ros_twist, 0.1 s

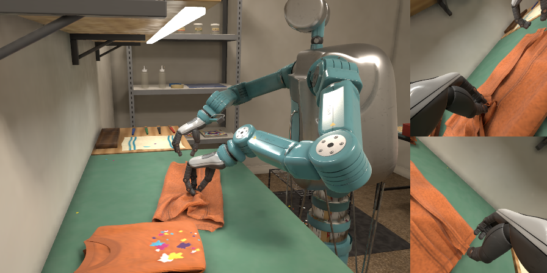R 525 -35 57, 8 2 -100, 96 26 9, 30, tips 15 24 124, 21 69 125, 4 69 125. L 445 260 34, 27 -2 -96, -96 7 -27, 0, tips 15 -38 125, 22 -49 125, 6 -47 125. Base. Camera 300 1142 414, 13 -96 -24, -99 -13 0

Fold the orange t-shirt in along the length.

right_twist: {linear: {x: 0.000, y: 0.000, z: 0.000}, angular: {x: 0.00, y: 0.00, z: 0.00}}
right_gripper: {position: 0.030}
right_thumb: {thumb_x: 0.000, thumb_y: 0.000, thumb_z: 0.000}
right_index: {index_x: 0.000, index_y: 0.000, index_z: 0.000}
right_middle: {middle_x: 0.000, middle_y: 0.000, middle_z: 0.000}
left_twist: {linear: {x: 0.021, y: 0.017, z: -0.003}, angular: {x: -0.01, y: -0.06, z: -0.01}}
left_gripper: {position: 0.000}
left_thumb: {thumb_x: 0.000, thumb_y: 0.000, thumb_z: 0.000}
left_index: {index_x: 0.000, index_y: 0.000, index_z: 0.000}
left_middle: {middle_x: 0.000, middle_y: 0.000, middle_z: 0.000}
cmd_vel: {linear: {x: 0.000, y: 0.000}, angular: {z: 0.00}}
